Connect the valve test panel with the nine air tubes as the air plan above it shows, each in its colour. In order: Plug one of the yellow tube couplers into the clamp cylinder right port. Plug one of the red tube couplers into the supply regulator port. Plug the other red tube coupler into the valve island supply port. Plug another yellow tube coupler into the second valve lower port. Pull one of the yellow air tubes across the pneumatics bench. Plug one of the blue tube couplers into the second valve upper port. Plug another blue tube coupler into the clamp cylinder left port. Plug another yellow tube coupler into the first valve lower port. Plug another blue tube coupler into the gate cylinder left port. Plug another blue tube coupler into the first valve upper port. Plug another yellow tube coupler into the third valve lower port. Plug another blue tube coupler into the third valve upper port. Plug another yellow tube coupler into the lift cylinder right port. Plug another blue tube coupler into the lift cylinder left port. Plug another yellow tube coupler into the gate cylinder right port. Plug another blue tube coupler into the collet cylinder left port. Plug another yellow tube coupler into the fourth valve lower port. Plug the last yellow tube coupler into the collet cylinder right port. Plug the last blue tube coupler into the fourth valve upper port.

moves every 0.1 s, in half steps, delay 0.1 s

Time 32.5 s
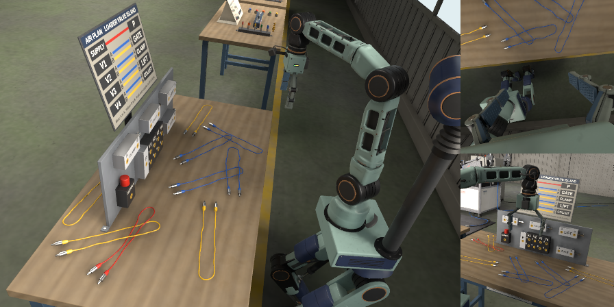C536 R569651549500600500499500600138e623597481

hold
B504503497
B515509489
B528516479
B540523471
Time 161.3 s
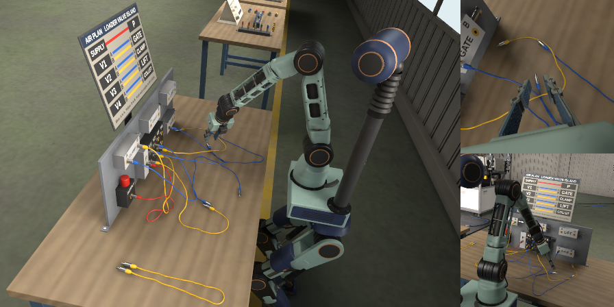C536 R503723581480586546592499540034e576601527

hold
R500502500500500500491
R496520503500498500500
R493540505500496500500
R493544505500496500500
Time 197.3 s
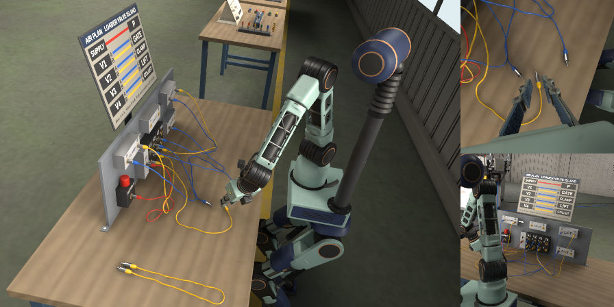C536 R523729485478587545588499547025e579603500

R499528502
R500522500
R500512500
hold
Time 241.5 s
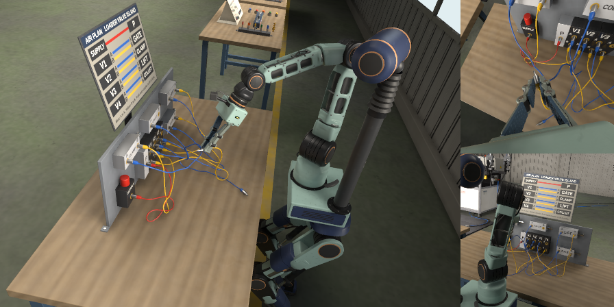C536 R500680508454587481461499592013e615599543

R480464623501536498500
R455472614501536498500
R430480601503536499500
R404492582503538499500
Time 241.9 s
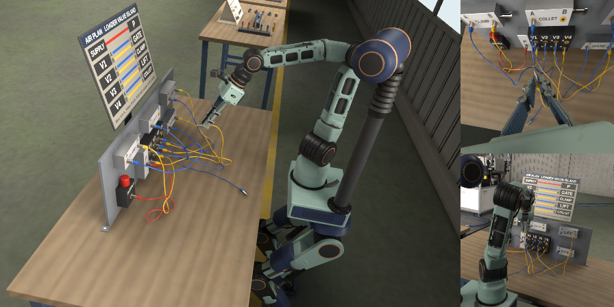C536 R496672533451587493486500599013e617599541

R393506565503536499500
R396520546502528501500
R412530530504518502500
R432530518503510504500
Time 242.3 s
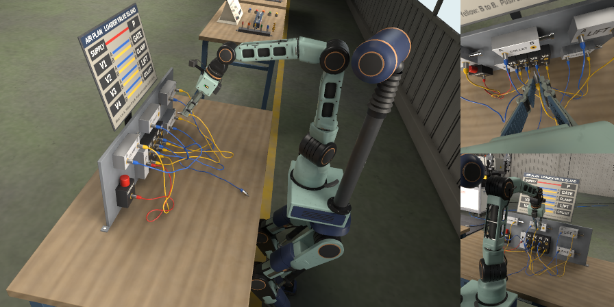C536 R475673547453588505511500599013e592597522

R450528509
R473516504
R490506502
hold
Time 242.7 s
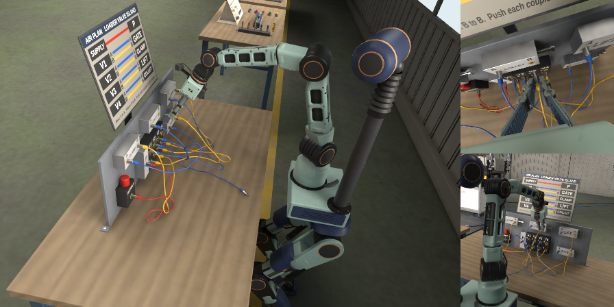C536 R463678550452587508515499599013e579600516

hold
hold
hold
R487500500
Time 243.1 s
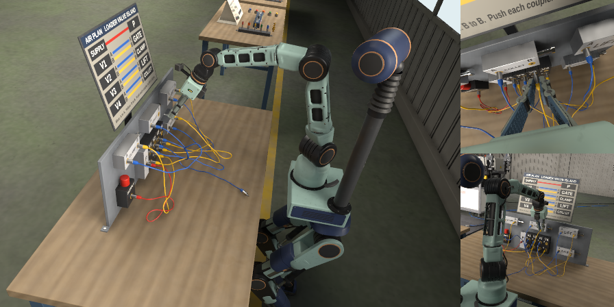C536 R463679550452587508515499599013e579600516

R473500499500498500500e469512486
R475502500
R484500500
R489498503
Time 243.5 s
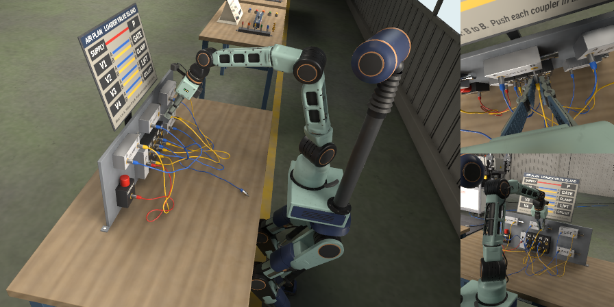C536 R459679550452587508514499599013e574602513

R489500503
R490500502
R487498502
hold
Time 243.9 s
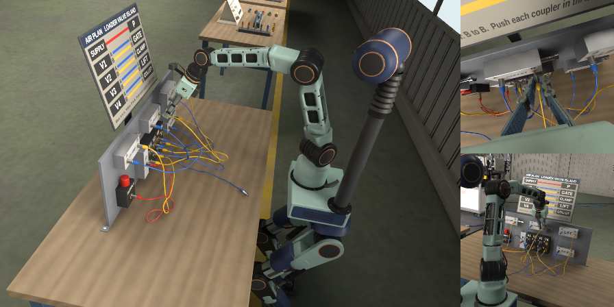C536 R458679550453588508514499599013e572603513

hold
hold
hold
hold
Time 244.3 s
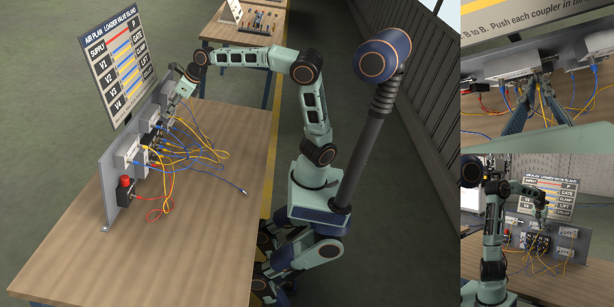C536 R458679550453588508514499599013e571603513

hold
R496500500
R503500499
R504500502
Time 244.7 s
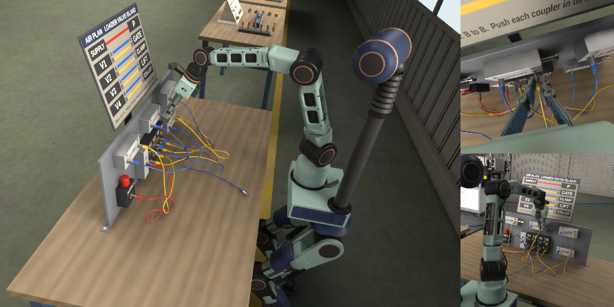C536 R458679550453588508514499599013e572603513

R504502505
R498504504
R495502502
R493498501
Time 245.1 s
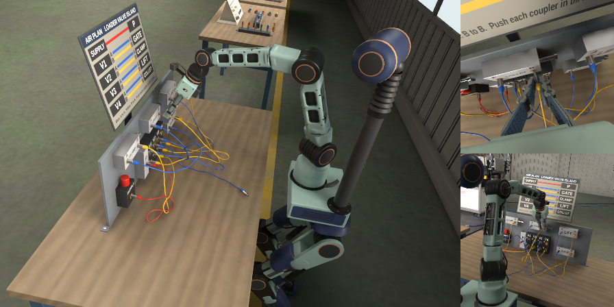C536 R458679551452587508514499599013e573603514

R493498501
hold
hold
R486498501
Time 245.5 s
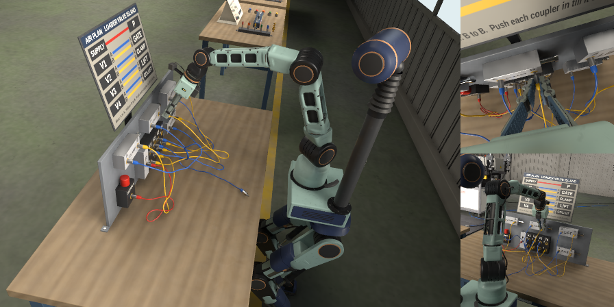C536 R458679551452587508514499599013e572603513

R476496503
R473496504
R473496504
R470496505
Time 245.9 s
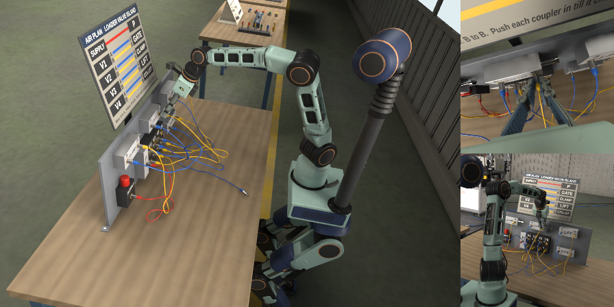C536 R456678551454588507514499599013e568604513

R472496506
hold
hold
hold
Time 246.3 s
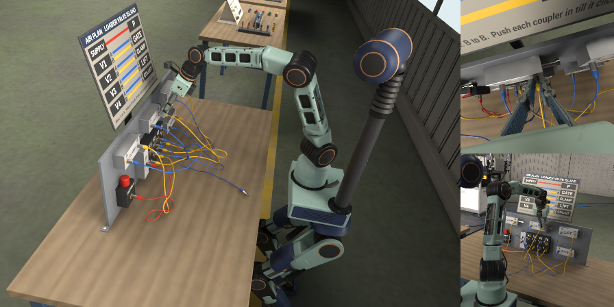C536 R455678551455589507514499599013e566606513

hold
hold
hold
R477498506
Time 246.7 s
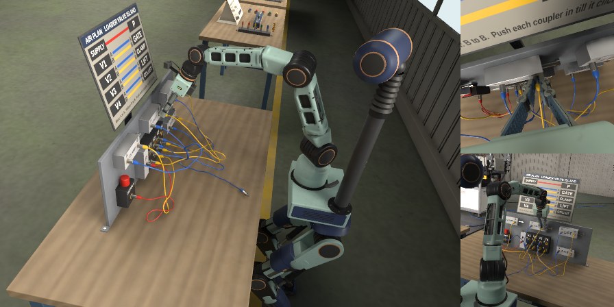C536 R455678551455589507514499599013e566606513

R484500505
R494502503
R499504502
R504502502
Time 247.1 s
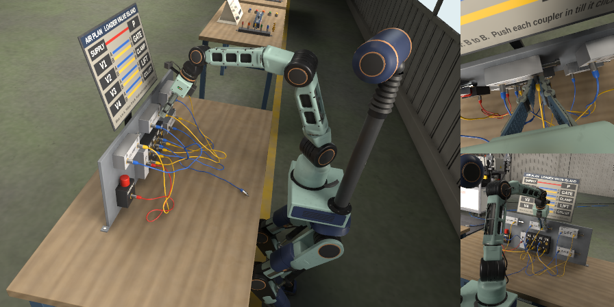C536 R455678551453588508514499599013e568605513

R504502502
hold
R504502502
hold
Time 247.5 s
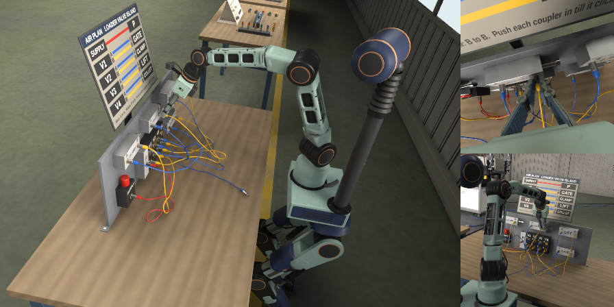C536 R455678551451587508514499599013e570604513

hold
hold
R504502502499500497514
hold
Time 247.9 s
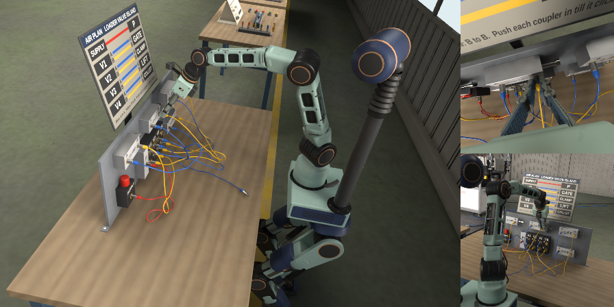C536 R455679551451587508514499599013e570604513

hold
hold
R505496498
R522476496
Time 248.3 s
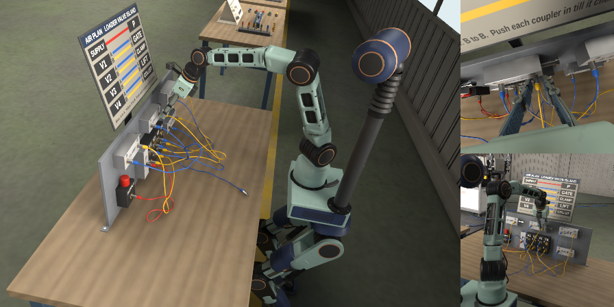C536 R455679551452587507514499599027e569604513

R544452494
R560442489500490500500
R568444484500480500506
R569456478499466502500
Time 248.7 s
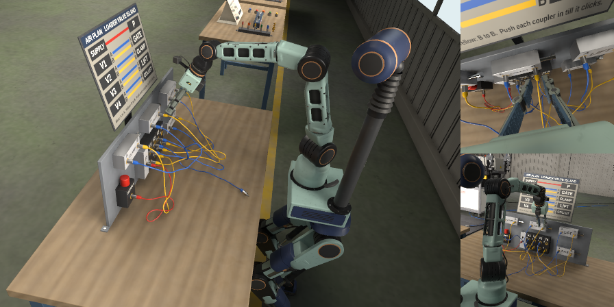C536 R464670550451587506511499599027e580600517

R571470472499454502500
R574490467500444500500
R577504462500440500500
R579520458499438502500e560502545
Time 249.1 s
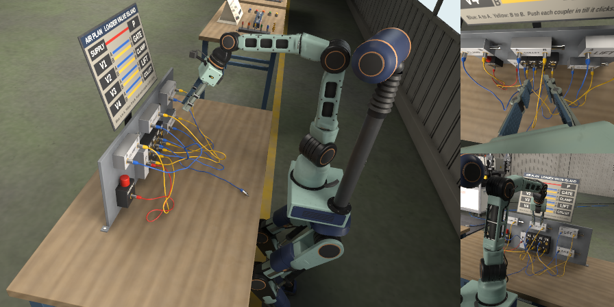C536 R479664544451586491480499598033e598597527

R576534459497438501500e547504543
R571546461497438501500e528504533
R567552463497440501500
R566556465497440501500
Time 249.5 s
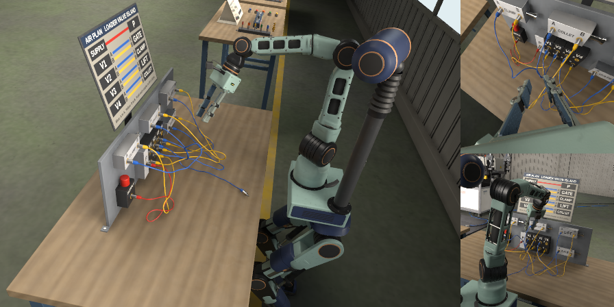C536 R495670536458585469438498579033e609597536

R564558466497438501500
R561560467498440499500
R561560467498440499500
R563560468498440499500
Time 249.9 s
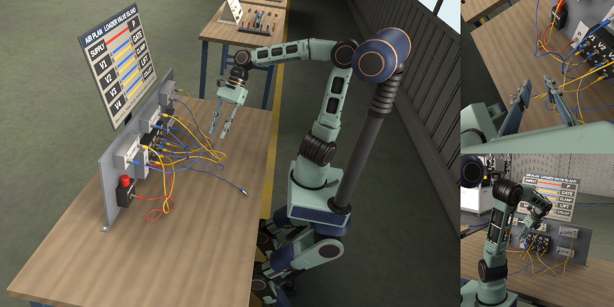C536 R510683528476584452410499543033e607597537

R563560468497438501500
R561560467497438501500
R558562468498438499500
R556568471498438499500
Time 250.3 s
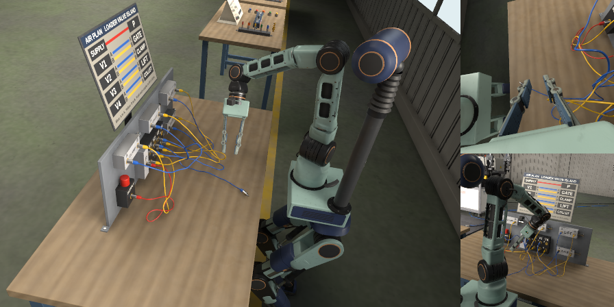C536 R523696521499583445400498499033e591597521

R552572475498440499500
R539568482498446499500
R528566490498454499500
R514564496500468500500e447524490
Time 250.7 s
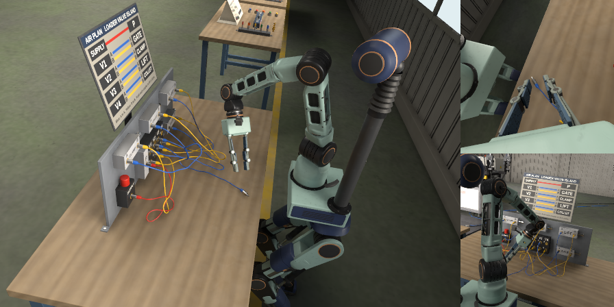C536 R534711516524582448410499456033e574603509

R505562498500480500500e457518509
R500536500500490500500e476510510
R500510500
hold
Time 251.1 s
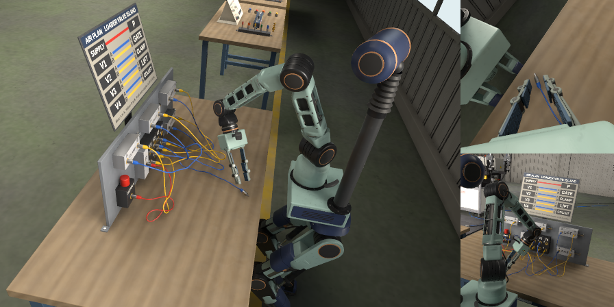C536 R536723515533581452419499441033e564607509

R500500500
hold
hold
R506520494502492501492e491504500
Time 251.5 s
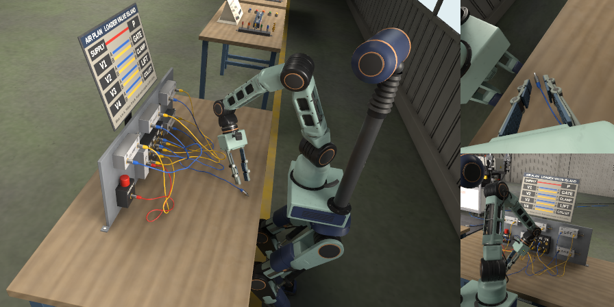C536 R536723515533582453419499441033e565607509

R511540488502484501500e484506509
R508544489501486498500e480506521
R503536495500490500500e482506525
R501528498e487504520
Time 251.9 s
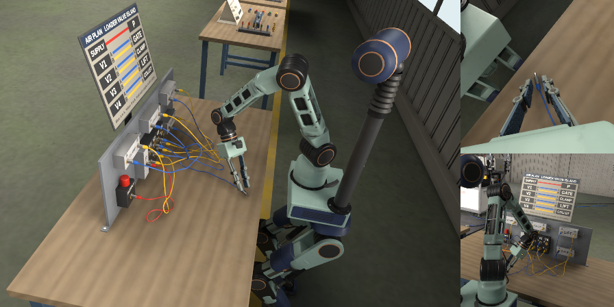C536 R538731513538582457425500434025e561608511

R501522498e492504516
Re495502509
R500504500
R500504500502500501475
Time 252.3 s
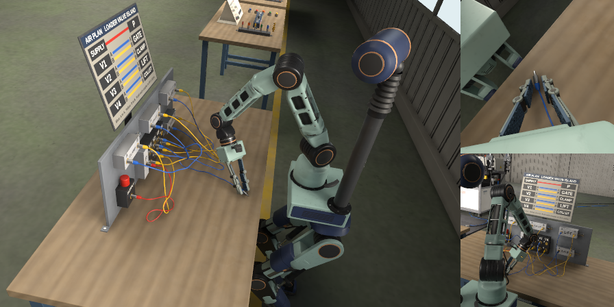C536 R538734513538582457426499433025e559609514

hold
hold
hold
hold
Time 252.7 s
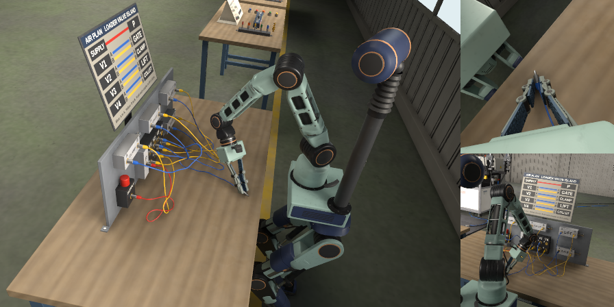C536 R538735513538582458426500433013e559609514

hold
hold
hold
R500472500500504500500
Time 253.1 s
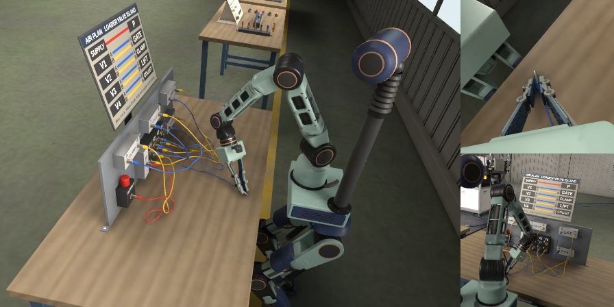C536 R538735513538582458426500433012e559609514

R499442502500510500500
R498430508500524500500
R493432517500538500500
R489432533498550499500
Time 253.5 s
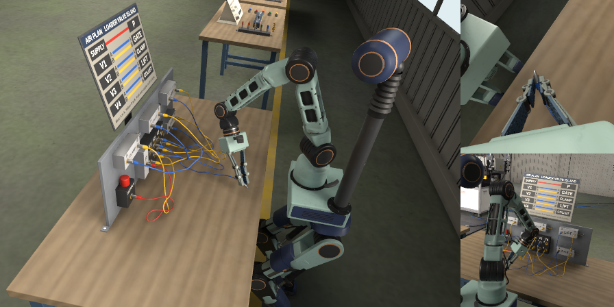C536 R537723514532583453417500444012e569604517

R486432547498554499500
R481436558500556500500
R478440563500558500500
R479444566501558498500
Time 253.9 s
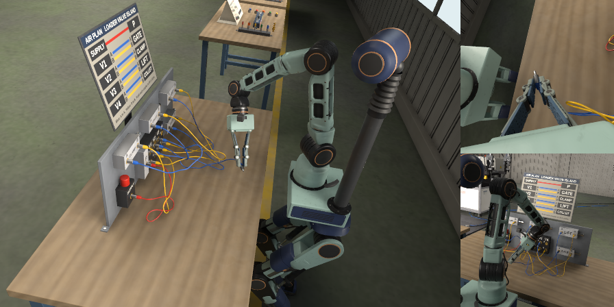C536 R533708525509583444402499482012e585599524

R474448570501558498500
R469452572500558500500
R461456570500558500500
R454462569500558500500
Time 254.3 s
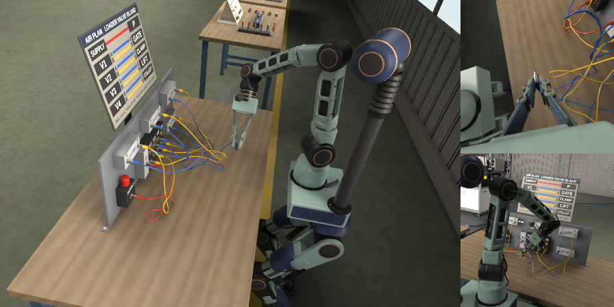C536 R527697540485582445403500526012e596597529

R445470568502558501500
R436482561503558499500
R428492554503560499500
R421500546502560501500
